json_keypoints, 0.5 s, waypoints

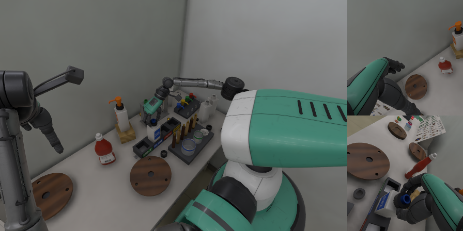R 542 -47 183, -1 0 -100, 9 100 0, 35, tips 15 21 124, 24 72 125, 6 71 125, -10 40 66, -21 39 59. L 481 352 472, 0 -1 -100, -100 0 0, 96, tips 15 12 123, 21 -106 124, 4 -106 125, -13 -107 122, -28 -104 102. Base. Camera 97 348 800, 45 -57 -69, -74 -67 7
{"right": {"points": [542.7, -47.0, 303.4, 539.5, -74.5, 183.4, 544.3, -19.3, 183.4], "thumb": [14.6, 20.9, 124.5], "index": [23.9, 71.5, 125.2], "middle": [6.3, 71.0, 124.9], "ring": [-9.6, 40.2, 65.7], "little": [-21.5, 39.1, 59.2]}, "left": {"points": [481.5, 353.0, 591.6, 423.4, 352.0, 471.7, 539.4, 351.9, 471.6], "thumb": [15.0, 12.0, 123.1], "index": [21.1, -105.7, 124.2], "middle": [4.0, -106.2, 125.3], "ring": [-12.5, -106.9, 121.5], "little": [-28.1, -104.4, 102.2]}, "base": [0.0, 0.0, 0.000]}

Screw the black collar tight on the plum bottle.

{"right": {"points": [542.0, -48.3, 303.0, 528.4, -62.2, 183.1, 553.6, -33.9, 183.0], "thumb": [15.5, 35.3, 121.4], "index": [23.0, 64.6, 123.8], "middle": [6.3, 64.5, 123.2], "ring": [-9.6, 40.2, 62.7], "little": [-20.5, 39.1, 57.2]}, "left": {"points": [481.4, 352.2, 591.7, 423.3, 352.2, 471.8, 539.3, 352.3, 471.6]}, "base": [0.1, 0.1, 0.000]}
